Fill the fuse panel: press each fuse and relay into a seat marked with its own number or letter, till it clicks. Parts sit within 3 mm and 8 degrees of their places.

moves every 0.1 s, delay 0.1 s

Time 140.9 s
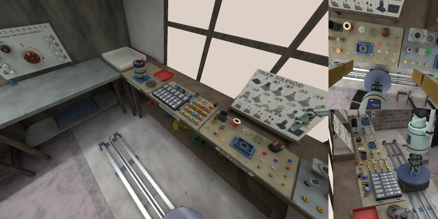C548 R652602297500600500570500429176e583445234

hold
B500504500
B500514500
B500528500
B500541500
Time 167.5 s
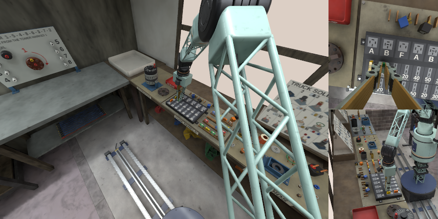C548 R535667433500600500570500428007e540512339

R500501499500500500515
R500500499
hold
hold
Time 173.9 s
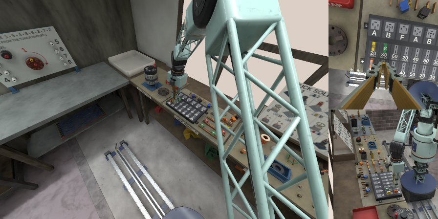C548 R524661422500600498570498428007e533503331

hold
hold
R500501500
hold
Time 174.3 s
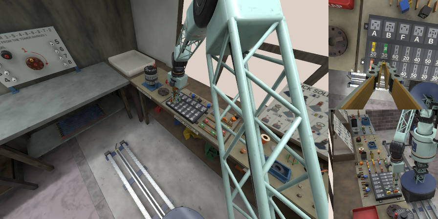C548 R524662422500600500569500428007e534503331

hold
R500501500
R500503501
R500506501
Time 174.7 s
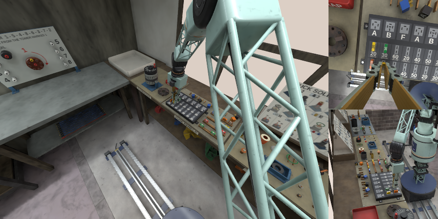C548 R524662422500600500569500428007e534503332

R500508500
R500510499
R500512500
R500512500
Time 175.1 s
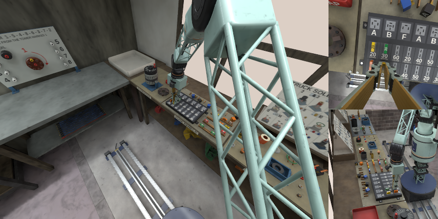C548 R524666423500600500569500428007e533505333

R500512500
R500510500
hold
hold
R500505500
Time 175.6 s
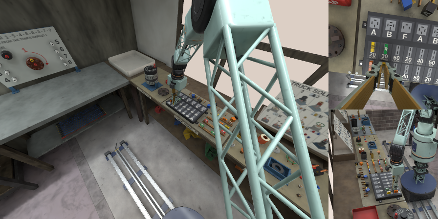C548 R524667423500600500569500428007e533506334

R500501500500500500515
R500500500
hold
hold
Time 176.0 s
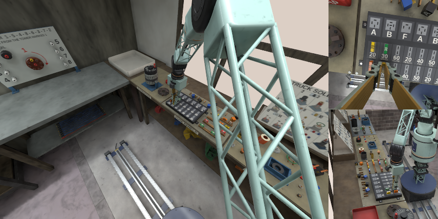C548 R524667422500600500569500428020e533505333

R500499500
hold
R500499500
R500495500
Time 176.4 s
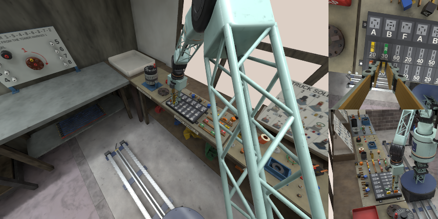C548 R524667422500600500569500428022e533505333

R500489500
R500484500
R502484499500499500500
R512488496499493500500
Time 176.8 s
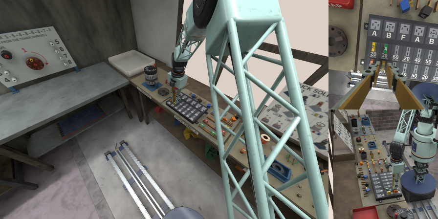C548 R524661422500600500570500428023e534502331

R524494493499486500500
R539498489500478500500
R549499485500472500500
R555499482500469500500
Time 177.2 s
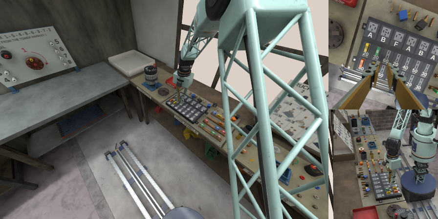C548 R537659419500600500585500448023e539499329

R556500482499468500500
R557500482499468499500
R557500483500468499500
R556501482499467499500
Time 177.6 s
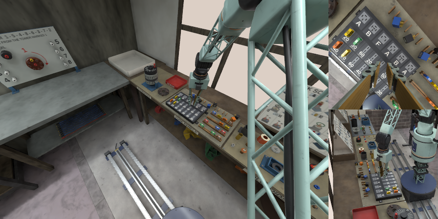C548 R561659411499600501600501493023e554494325

R556500482499467498500
R556501483500468498500
R557500482500467498500
R553503483499469499500
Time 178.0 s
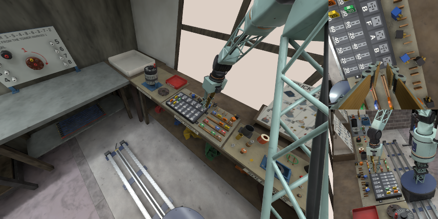C548 R585659404499600501591501541023e568492321

R543508486499475499500
R530511491499483498500
R515510495500491498500
R505507499
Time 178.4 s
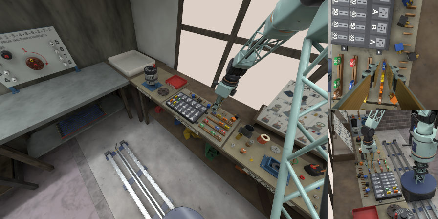C548 R601663398499600500573501569023e580492319

R501503500
hold
hold
R499505500
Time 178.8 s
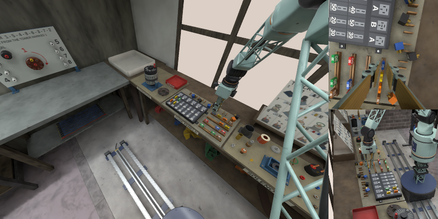C548 R602664398500600500572500569023e581493320

R499510499
R500514500
R500513500
R500511500
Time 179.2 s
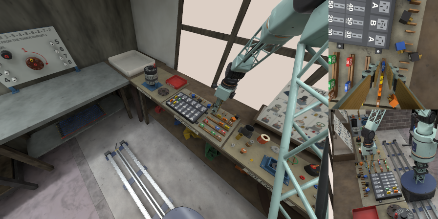C548 R602668398500600500572500569023e581495322

R500507500500500500478
R500503500
hold
hold
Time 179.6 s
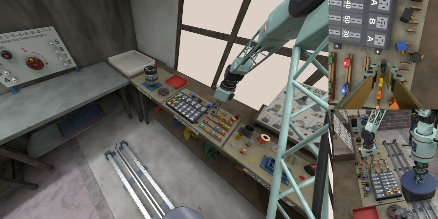C548 R602671398500600500572500569009e581497323

hold
hold
R500499500
R500495500
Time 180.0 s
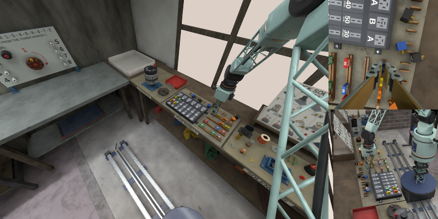C548 R602671398500600500572500569007e581497323

R500489500
R499482500
R498479501499501500500
R491481504499506500500
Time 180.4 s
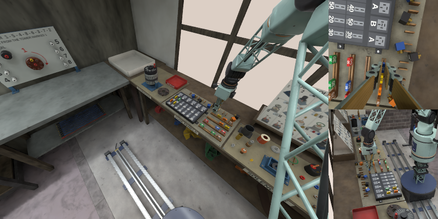C548 R602665398500600500572500569007e580494321

R482486508499513500500
R470492514500522500500
R462497518500528500500
R456501520500532500500
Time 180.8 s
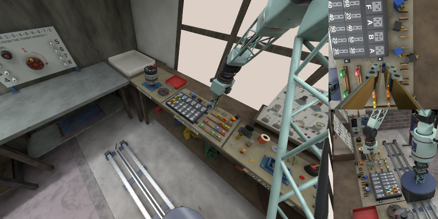C548 R592660402500600500587500549007e575492320

R455501521500533500500
R455500521501534500500
R455500521501534501500
R454500521501534501500
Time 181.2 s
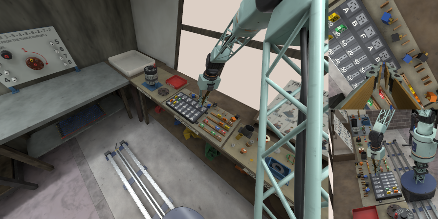C548 R573660411501600499600499501007e563495325

R454501521501534501500
R455500521501534501500
R456500521501533501500
R461502518501528501500
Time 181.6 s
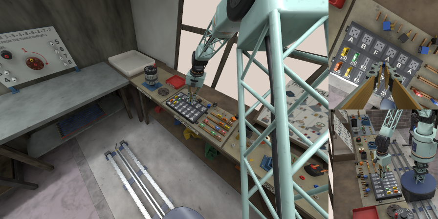C548 R553660420501600499588498452007e552500330

R469503514502523501500
R481505509502515501500
R491506504501507502500
R498505501
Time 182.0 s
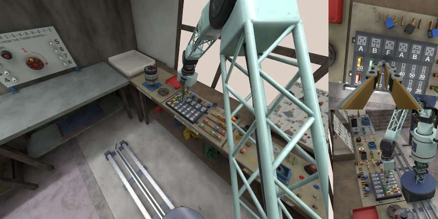C548 R542662426501600499570499428007e544504333

hold
hold
hold
R500501500
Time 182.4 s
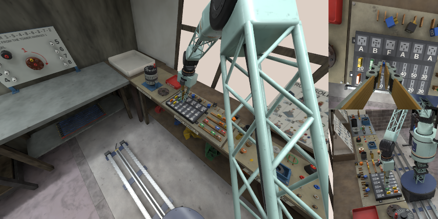C548 R542662426499600500570500428007e544504333

R500503501
R500506501
R500508500
R500510500
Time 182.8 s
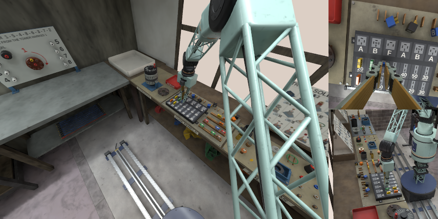C548 R542664426500600499570500428007e544505334

R500511500
R500513500
R500513500
R500513500
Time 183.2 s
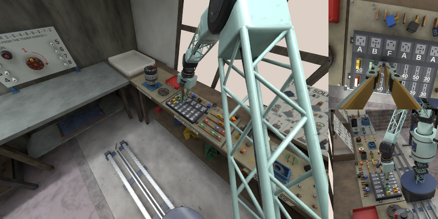C548 R542666426500600500570500428007e544507335

R500510500500500500500
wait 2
R500504500
R500500500500500500515
hold
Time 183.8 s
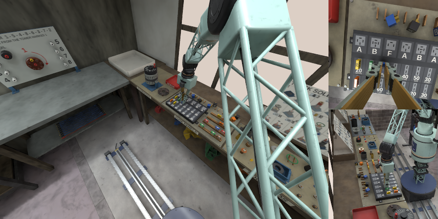C548 R542667426500600500570500428007e544507335

R500499500
hold
hold
R500495500
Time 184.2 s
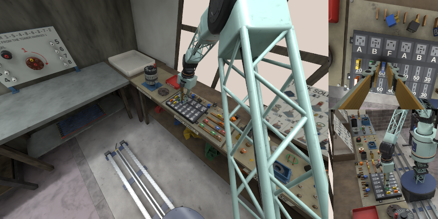C548 R542667426500600500570500428023e544507335

R500490499
R502484497500498500500
R506483493500495500500
R516487482500488500500
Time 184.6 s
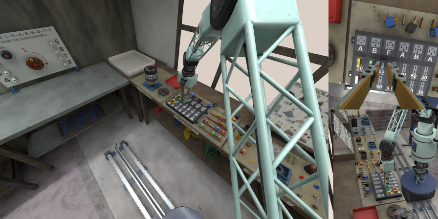C548 R543662425500600500571500430023e544504333

R525493471500480500500
R533497463500473500500
R537499457499470500500
R540500454499468500500
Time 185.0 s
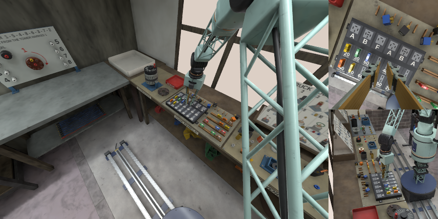C548 R556659410500600501592501461023e553493324

R541500453499467499500
R541499452498467499500
R540499453498467499500
R541500454498467499500
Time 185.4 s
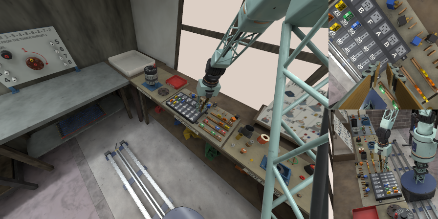C548 R571659392499600502600501504023e561485316

R540500453498468499500
R539501455498469498500
R537503456498470498500
R531506464498475499500
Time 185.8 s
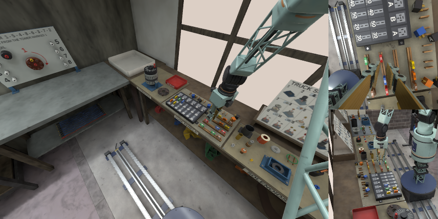C548 R588659372499600502587500550022e571478307

R525510473498481499500
R514511484498489499500
R506509493498495499500
R501505499
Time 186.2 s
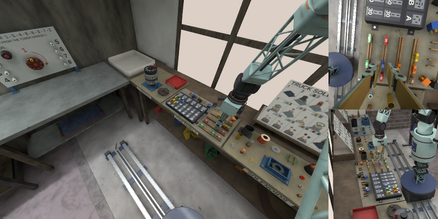C548 R597663362499600501572500569023e579477303

hold
hold
R500505500
R499510499500500499500
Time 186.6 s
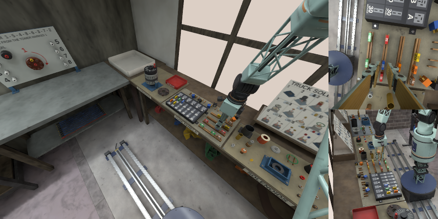C548 R597664362500600500572500570023e579478304

R499514499
R499513500
R501511501
R500507500500500500478
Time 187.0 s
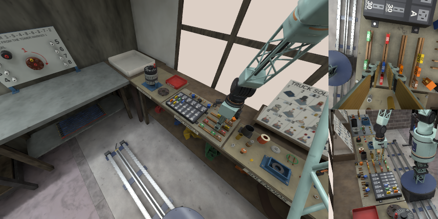C548 R597670361500600500572500570023e580481308

R500503500
hold
hold
hold
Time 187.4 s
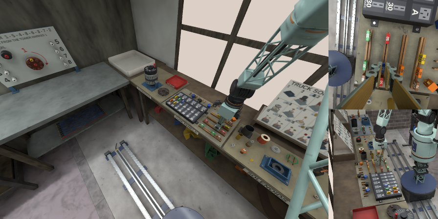C548 R597671362500600500572500570008e580482309

hold
R500499500
R500494500
R499488500
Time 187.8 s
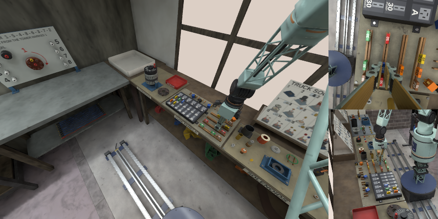C548 R597670361500600500572500570007e580481308

R497481502500502500500
R492477506500506500500
R482477515499513500500
R471480524499520500500
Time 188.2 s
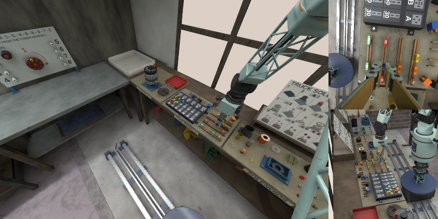C548 R593661365501600500578499562007e575476304

R461489533499526500500
R455495537500530501500
R452500539501532501500
R452501539501532501500
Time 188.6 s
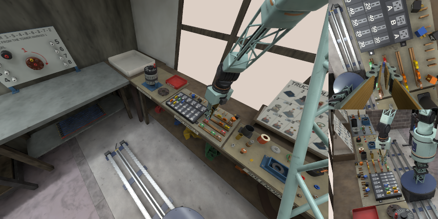C548 R578657377502600498596499530007e566478307

R451501540502533501500
R451502539502533501500
R451501539502533502500
R452501540502532502500
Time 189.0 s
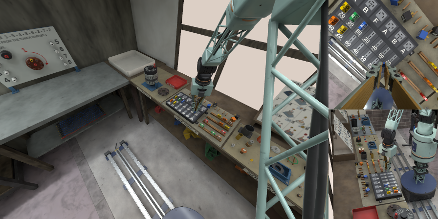C548 R557657394502600498598498481007e553484316

R453501539502532501500
R455503536502530501500
R462507531502525501500
R472511524502519502500
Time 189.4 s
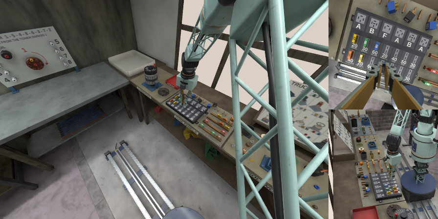C548 R536658411502600498577497436007e540495326

R483512514502512502500
R494510505
R499505501502501501500
hold
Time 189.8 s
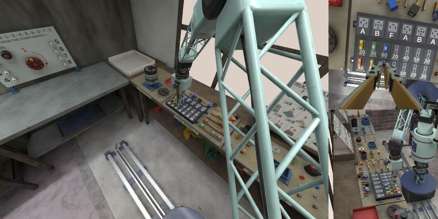C548 R531662415500600499570499428007e537498328

hold
R500502500
R500504500
R500506500
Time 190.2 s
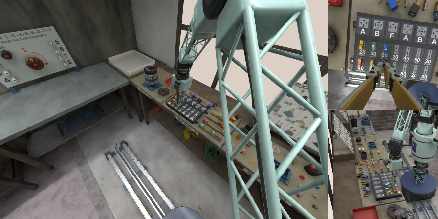C548 R531663415500600500570500428007e538499329

R500508500
R500510500
R500512500
R500512500
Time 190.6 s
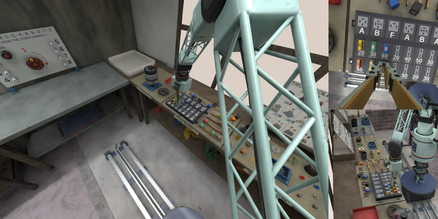C548 R531666416500600500570500428007e537501330

R500512500
hold
R500509500
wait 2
R500505500
R500501500500500500515
